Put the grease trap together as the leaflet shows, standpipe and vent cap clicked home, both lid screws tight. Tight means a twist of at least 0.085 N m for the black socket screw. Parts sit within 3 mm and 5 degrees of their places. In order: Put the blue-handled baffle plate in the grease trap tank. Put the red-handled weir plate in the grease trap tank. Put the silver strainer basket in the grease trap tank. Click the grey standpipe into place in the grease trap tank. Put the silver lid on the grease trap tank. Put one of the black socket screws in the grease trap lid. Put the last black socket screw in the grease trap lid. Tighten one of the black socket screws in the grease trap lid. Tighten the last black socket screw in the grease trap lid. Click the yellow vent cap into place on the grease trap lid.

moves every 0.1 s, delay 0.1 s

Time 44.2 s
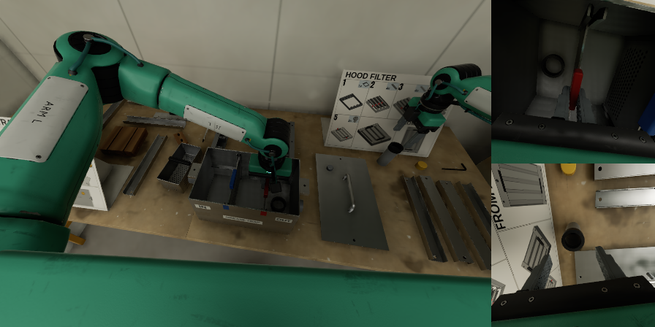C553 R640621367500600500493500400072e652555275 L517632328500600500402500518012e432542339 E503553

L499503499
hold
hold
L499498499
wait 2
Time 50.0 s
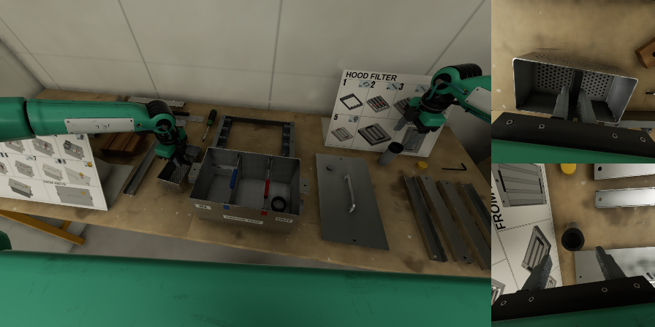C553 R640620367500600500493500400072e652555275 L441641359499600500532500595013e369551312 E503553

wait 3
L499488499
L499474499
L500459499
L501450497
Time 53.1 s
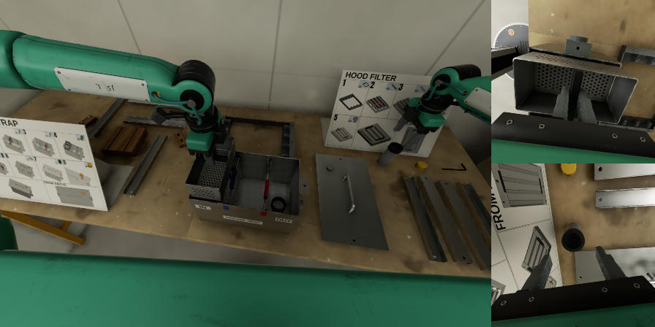C553 R640621367500600500493500400072e652555275 L478602332500600500519500598013e387530323 E503553

L499523499e502510504
L499529499e503513505
L499531499e504517506
L499528499e503516505
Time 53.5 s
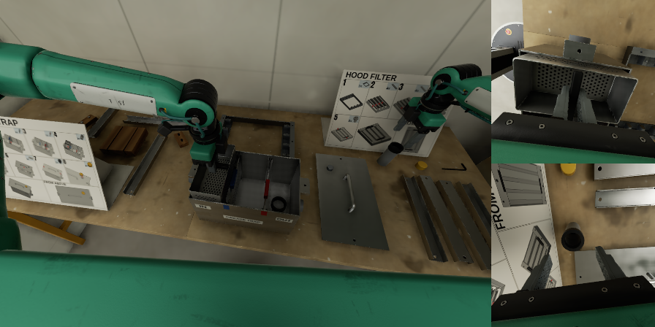C553 R640621367500600500493500400072e652555275 L478612332500600500519500598013e389534325 E503553

L499521499
L499513499
L499507499
L499506498
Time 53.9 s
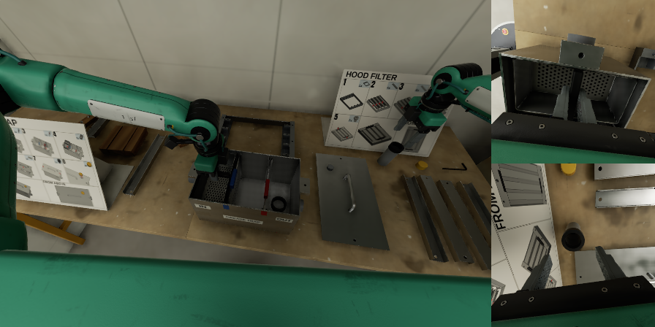C553 R640620367500600500493500400072e652555275 L478622332500600500519500598013e390539327 E503553

L499503499
L499501499
hold
L499501499500500499500
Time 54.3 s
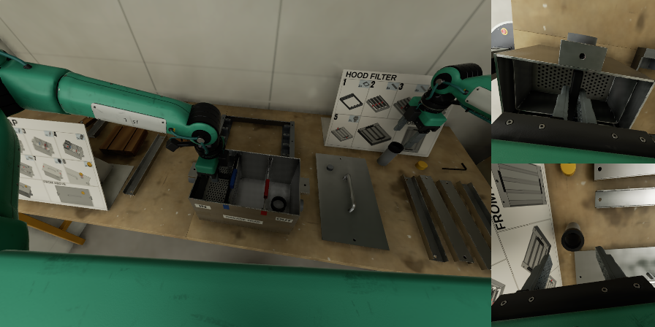C553 R640620367500600500493500400072e652555275 L478624332500600500519500598013e390540327 E503553

hold
L499498499500500500500
hold
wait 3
R502509498 L499500499500500500522
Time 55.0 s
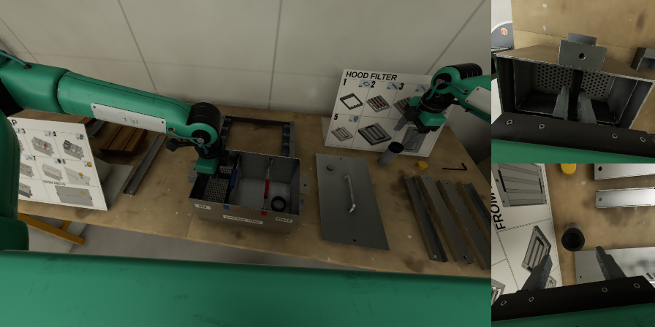C553 R640620367500600500493500400072e652555275 L478624332500600500519500598013e390540327 E503553

R505520497
R505525497
R503524498 L499499499
R500520499
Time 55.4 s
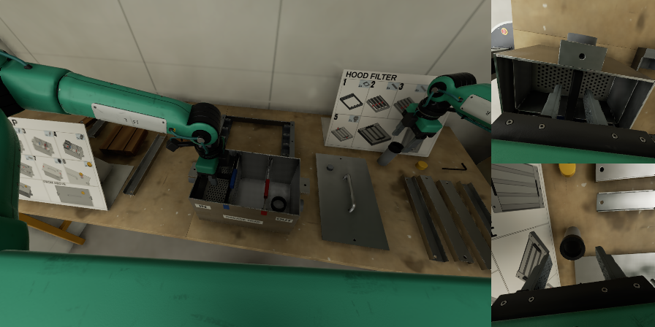C553 R642629367500600500493500400072e652558275 L478624332500600500519500598035e390540327 E503553

R499515499
R499507499
hold
hold
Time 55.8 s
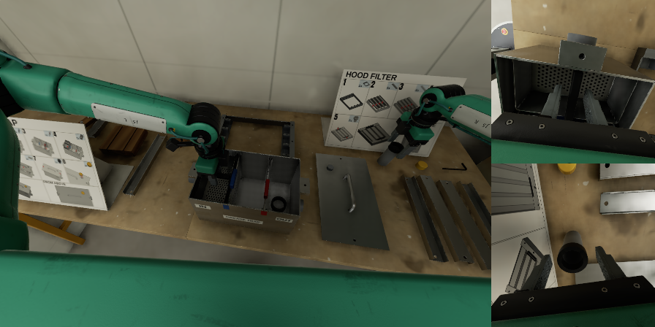C553 R643635367500600500493500400072e652560276 L478624332500600500519500598035e390540327 E503553

R499498499500500501460
R499498499500500501460
R499499499500500500460
R499499499500500499490
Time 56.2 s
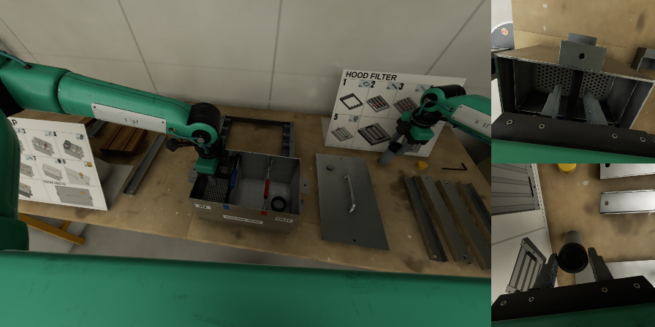C553 R643635367499600500493500400045e652560276 L478624332500600500519500598035e390540327 E503553

R499499499500500500490
R499499499501500500490
hold
hold
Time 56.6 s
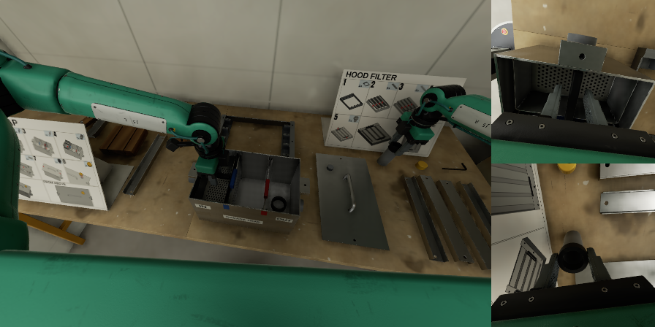C553 R643635367500600500493500400045e652560276 L478624332500600500519500598035e390540327 E503553

hold
R499499499
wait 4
R498499499
L498499499500500499500
hold
L499500499
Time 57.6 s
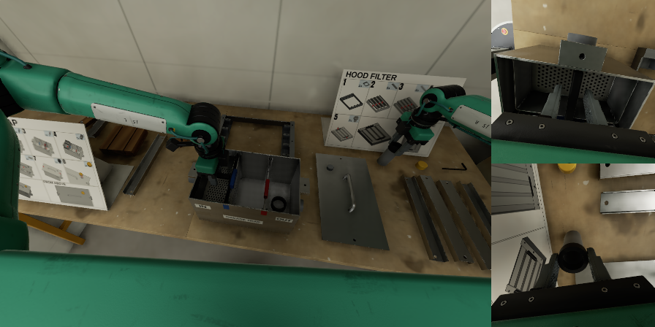C553 R642635367500600500493500400045e652560276 L478624332500600500519500598035e390540327 E503553

hold
R499496499 L499498499
R499485499 L499488499
R497472499 L497476500500500500503
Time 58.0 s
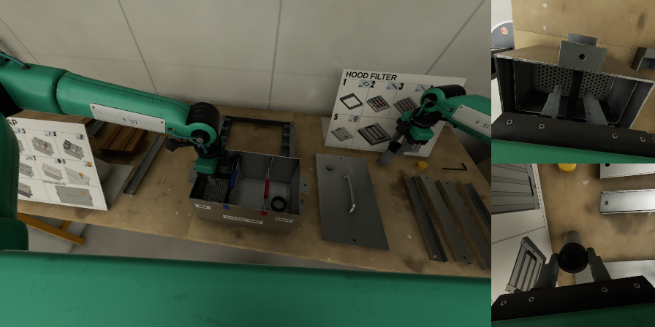C553 R642634367500600500493500400045e652560275 L478623332501600500519500598035e390540327 E503553

R490460495 L492466507
R480455491 L486464517501500500492
R466463486 L478476529
R456474481499501500500e501490498 L471491538500500500491e485498489
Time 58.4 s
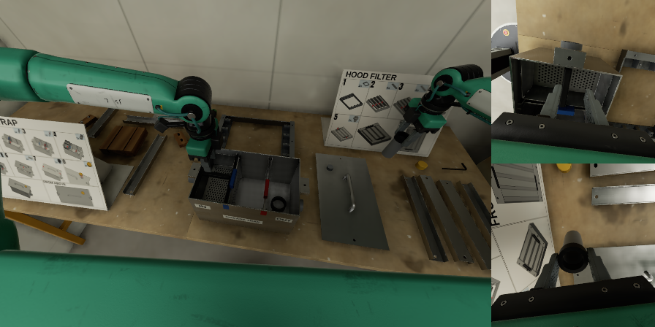C553 R634616364500600501493501400045e654554272 L473609339501600501519499598030e383534322 E503553

R451480479499502500500 L468501543e487503491
R450481479 L469506543e491505494
R451482478500502500500 L471514541e493512497
R451481478 L472520539500500501497e496515500
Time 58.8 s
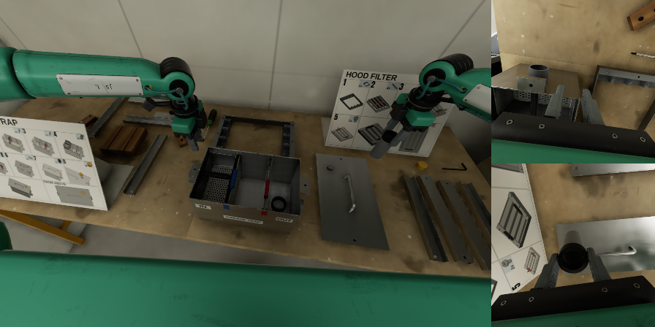C553 R616609356500600500491500400045e654552271 L462611356501600500519500598028e379535319 E503553

R450481478500501501500 L472524537e499516502
R450481479500501501500 L473526537e502516504
R450482479499502501500 L473528537e504515505
R450482478499502500500 L474528537
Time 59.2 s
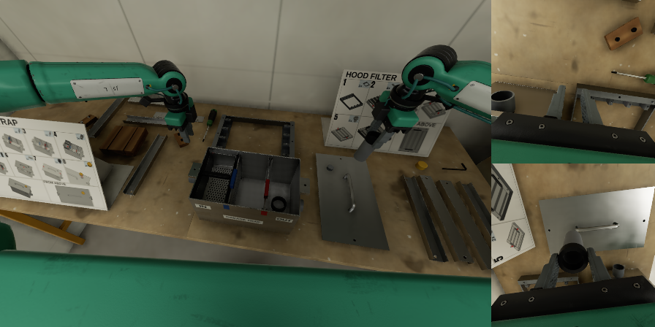C553 R595602348500600501488501401045e653550274 L450622373500600499519501598025e378542319 E503553

R450481478 L474527537
R451481479500501500500 L474526536501500500497
R451482479500502501500e484490525 L476525533
R451483478e480487527 L480522529501500500507
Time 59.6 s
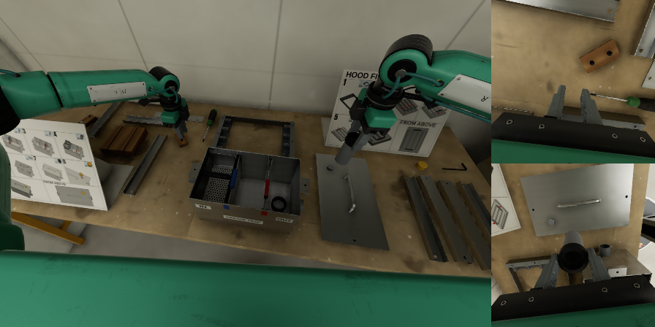C553 R574594339501600500486500401045e648547282 L439633389500600499519501598022e381548322 E503553

R451485478500501500500 L485516522
R450488478500501500500 L490510514
R449493477499502501500 L496505506
R450497477
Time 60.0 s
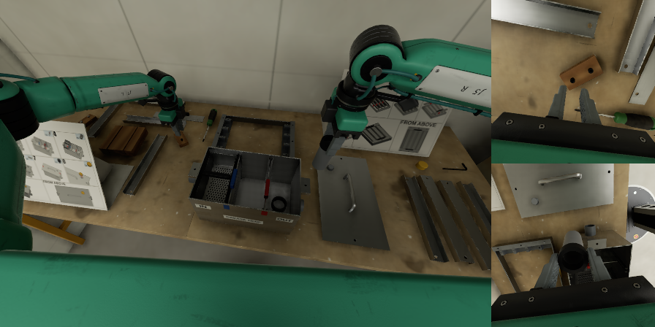C553 R552588331501600500484500401045e639541295 L433639397500600499519501598022e384553324 E503553

R453499479500501501500
R458501481e466493527 L500498499
R470503486500501500500
R483505491
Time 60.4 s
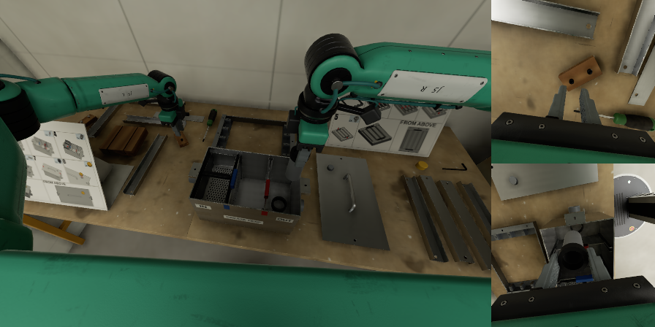C553 R533589323500600500482500402045e625539308 L433640398500600500519500598022e385554324 E503553

R493504495
R499501498500500501500
hold
hold
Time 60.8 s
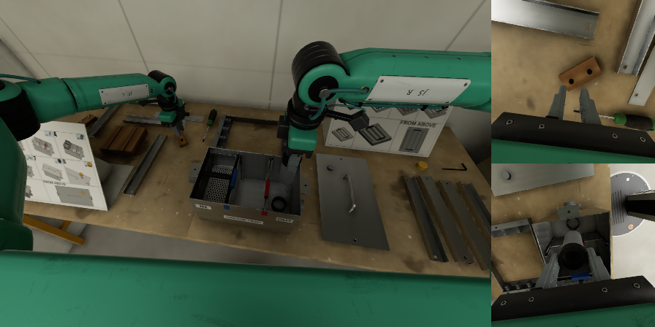C553 R529590322500600500482500402045e621539311 L433640398500600500519500598022e385554324 E503553

L500499499
hold
L501499499
R502499498 L502499499
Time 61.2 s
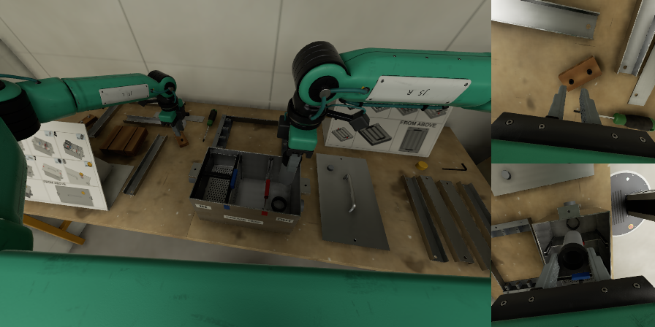C553 R529590322500600500482500402045e621539311 L433640398500600500519500598022e385554324 E503553

hold
hold
hold
R502511499
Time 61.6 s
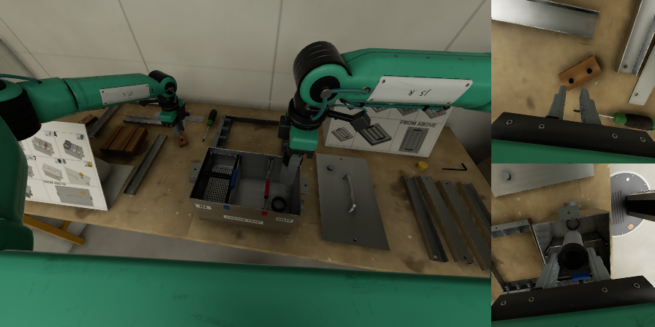C553 R530590321500600500482500402045e622539311 L433640398500600500519500598022e385554324 E503553

R503524498501500501500
R503534498
R502539499
R501542499
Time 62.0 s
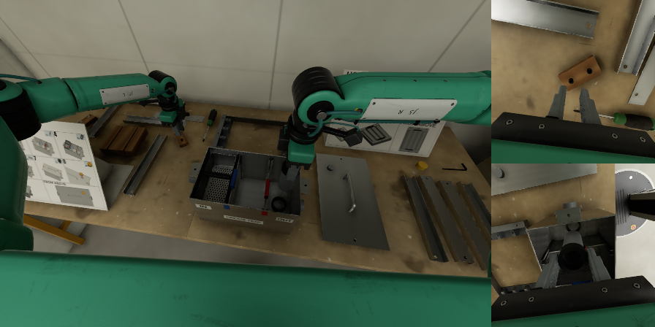C553 R531602321499600500482500402045e623544311 L433640398500600500519500598022e385554324 E503553

R500543498
R500542498e498520501
R500538498e497518501
R500529499
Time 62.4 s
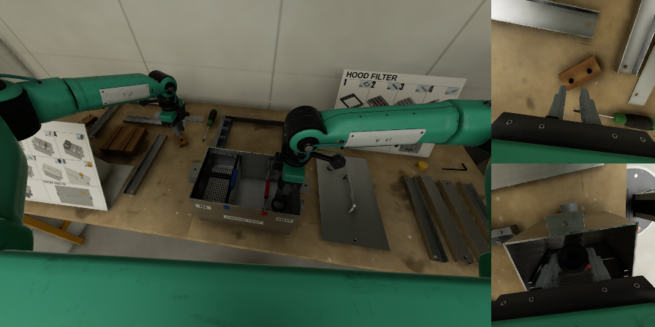C553 R531620321500600500482500402045e623555311 L433640398500600500519500598022e385554324 E503553

R500519499
R500509499
hold
hold
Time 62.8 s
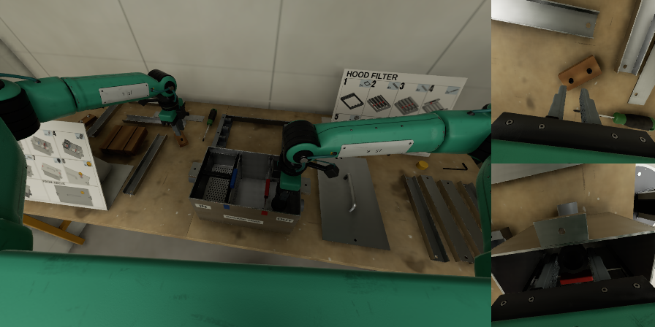C553 R531627321500600501482500402045e622559311 L433639398500600500519500598022e385554324 E503553

hold
R501500499
R501503499
R501505499
R500505499
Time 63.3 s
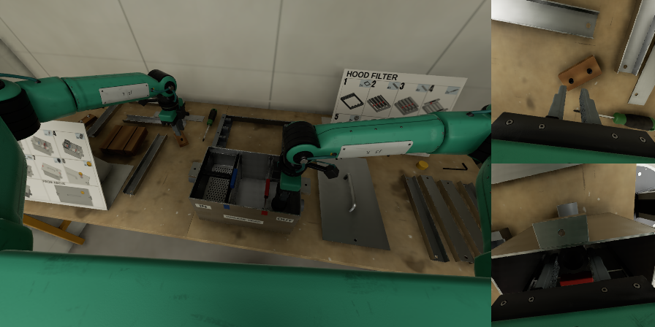C553 R531628321500600500482500402045e622560311 L433639398500600500519500598022e385554324 E503553

R500504499
R500504498
R500505498
R500505499
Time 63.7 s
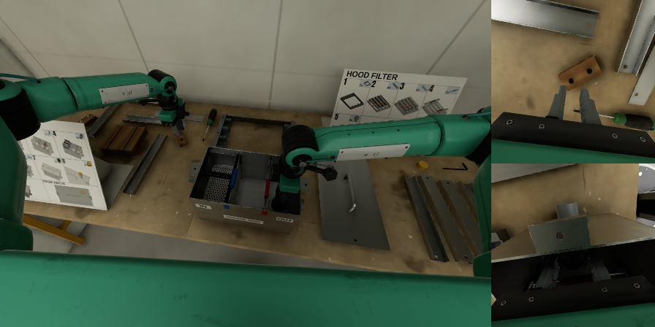C553 R531631321500600500482500402045e622561311 L433639398500600500519500598022e385554324 E503553

R500504499
R501504499
R501505499
R500505499499500501500
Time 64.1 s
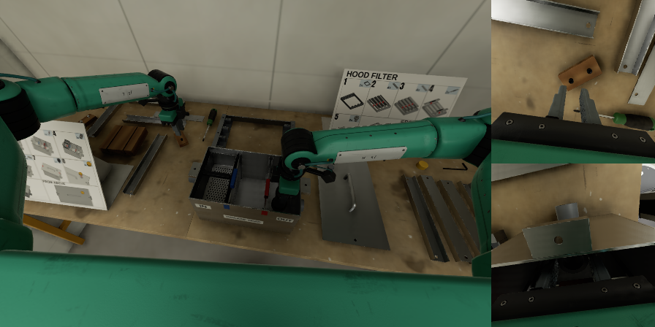C553 R531633321500600501482501402045e622563311 L433639398500600500519500598022e385554324 E503553

R500499499500500500500
hold
hold
hold
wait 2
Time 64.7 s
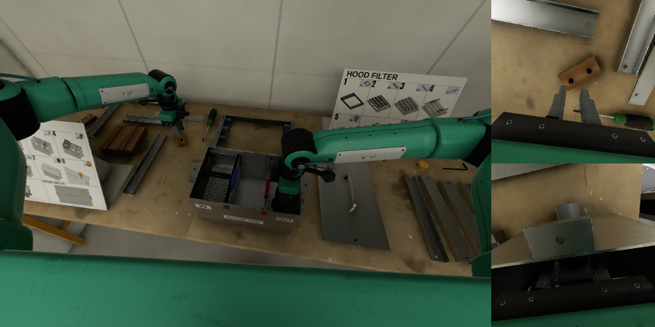C553 R531633321500600500482500402045e622563311 L433639398500600500519500598022e385554324 E503553

R500498498500500500500
R500497498
hold
hold
hold
R500499499
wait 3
R500499498500500500517
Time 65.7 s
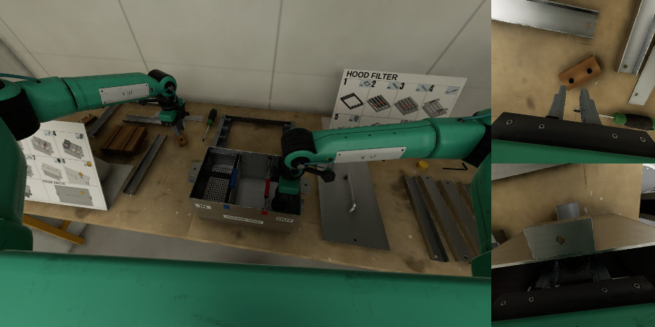C553 R531633322500600500482500402045e622563311 L433639398500600500519500598022e385554324 E503553

hold
hold
hold
R501494499
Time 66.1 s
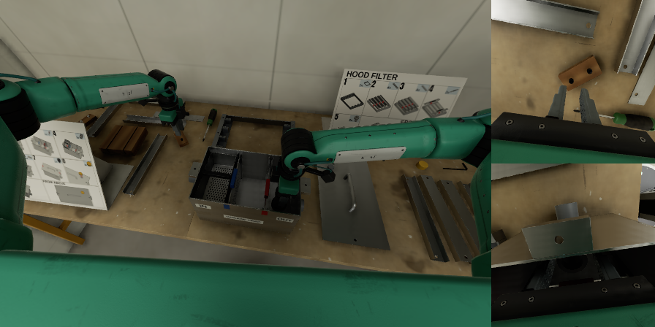C553 R531633321500600500482500402062e622563311 L433639398500600500519500598022e385554324 E503553

R501482499
R501466499
R502451499500499500500
R510447500500493500495
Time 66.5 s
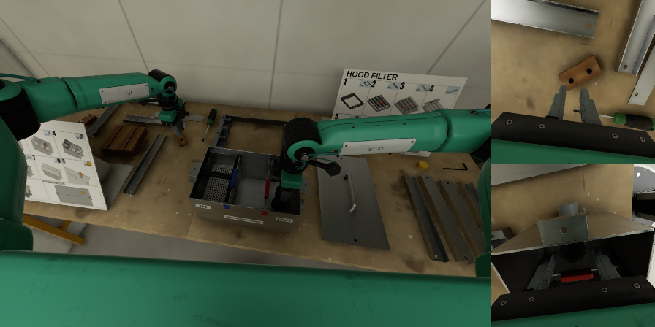C553 R531623321499600500482500402062e622559311 L433639398500600500519500598022e385554324 E503553

R528458503500480499500
R546474506500467499492
R557488508500460500500
R560500509500457500500e543499453
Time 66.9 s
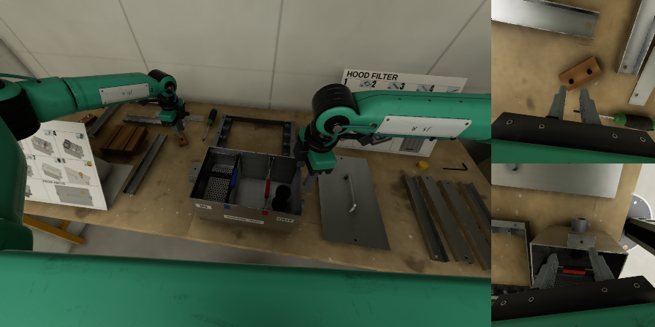C553 R545607323499600500517500401051e633550303 L433639398500600500519500598022e385554324 E503553

R560512509500456499500e535504455
R559518510500456499496e530508456
R559521510500456499500e526507458
R556521508500459499500
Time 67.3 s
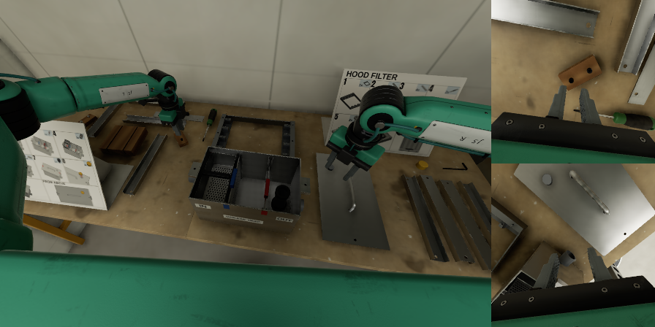C553 R571613327499600500573501432047e649551282 L433639398500600500519500598022e385554324 E503553

R549518507501464499500
R539515506501470499500
R526509504500479499500
R515505502500487499503
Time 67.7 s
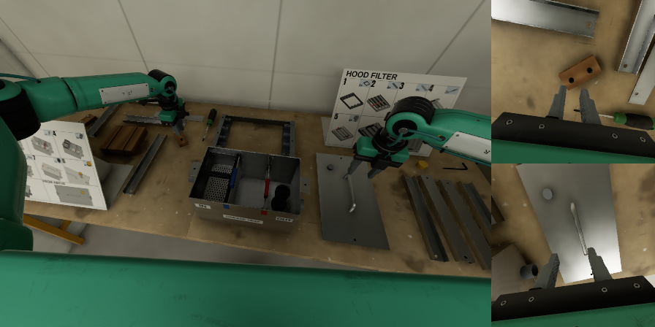C553 R591621331499600500598501478047e657553265 L433639398500600500519500598022e385554325 E503553

R506502501
R501500499500499500495
R500499499500500500500
hold
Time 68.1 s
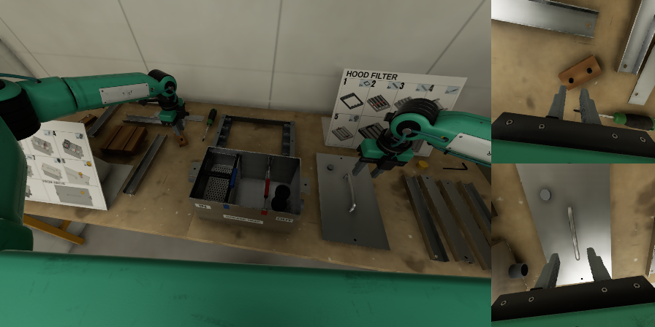C553 R593622331499600500599501483045e657554264 L433639398500600500519500598022e385554324 E503553

R499499499
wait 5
R499499499
hold
R499498499
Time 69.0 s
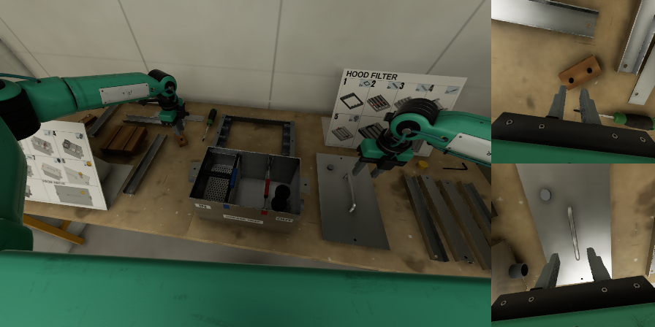C553 R593622331499600500599500483045e657554264 L433639398500600500519500598022e385554325 E503553

hold
hold
R500509499
R500520499
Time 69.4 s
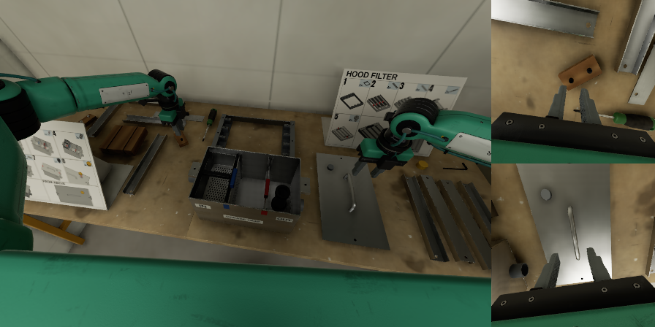C553 R593622331499600500599500483045e657554264 L433639398500600500519500598022e385554325 E503553

R500529499500501499500
R501534498
R501533499501501500500
R500529499e497508506
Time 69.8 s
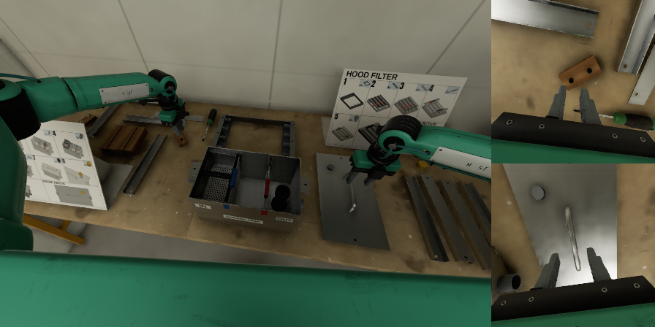C553 R594635331501600499598499482045e656557266 L433639398500600500519500598022e385554324 E503553

R500524498e497506506
R500519499e497505506
R500516499
R499512499
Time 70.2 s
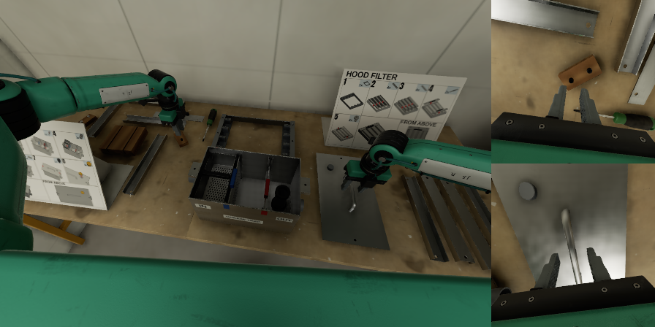C553 R594645331500600500598500481045e655560268 L433639398500600500519500598022e385554325 E503553

R499507499
hold
hold
R500498499500500500460
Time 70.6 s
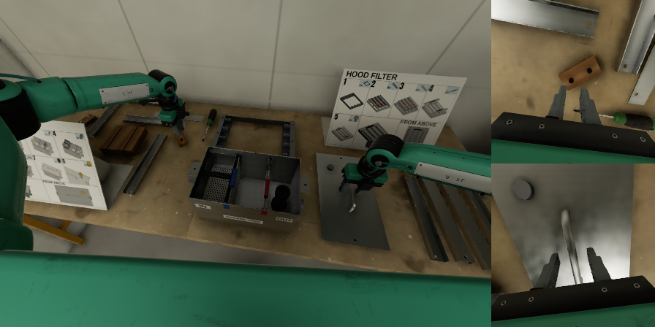C553 R594648331500600500598500481045e655562268 L433639398500600500519500598022e385554324 E503553

R500498499500500500460
R500499499500500500463
hold
hold
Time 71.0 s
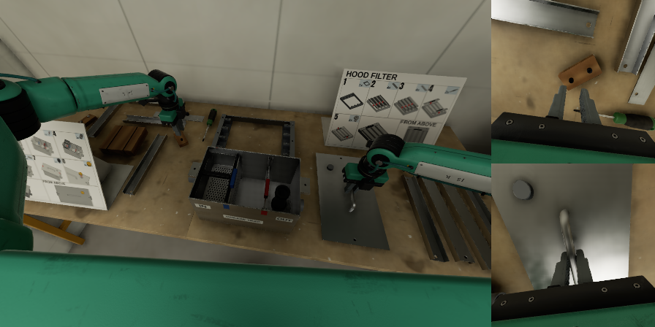C553 R594648331500600500598500481012e655562268 L433639398500600500519500598022e385554325 E503553

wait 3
R499487499
R499472499
R497452500501501500500
R493437499501503500500
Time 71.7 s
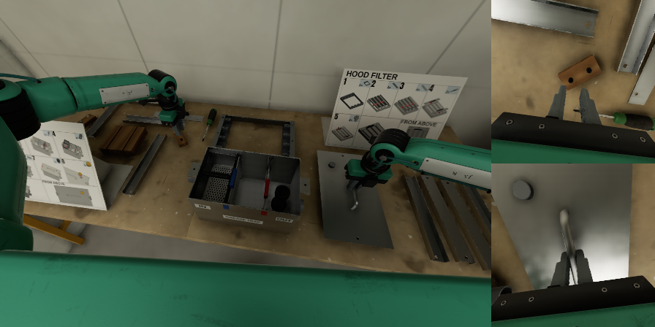C553 R593638330500600499598500481012e656559266 L433639398500600500519500598022e384554324 E503553

R488431499501506499500
R484432499501508499500e498480508
R480435499501509500500e494479512
R474440498500512500500e492481519
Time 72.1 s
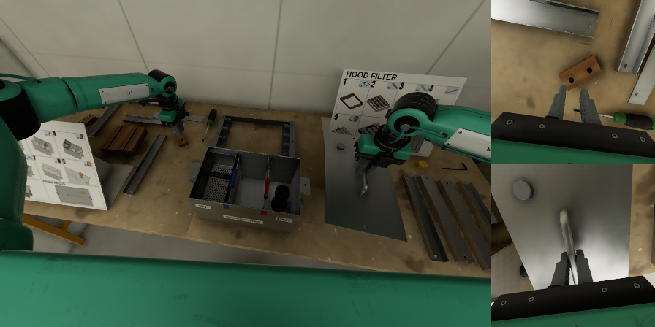C553 R587611330500600500595500470012e656551268 L433640398500600500519500598022e385554324 E503553

R461460497500519500500e486488531
R447481496501525500500e479491542
R438494495501529501500e471493549
R436496495500530501500e464494552
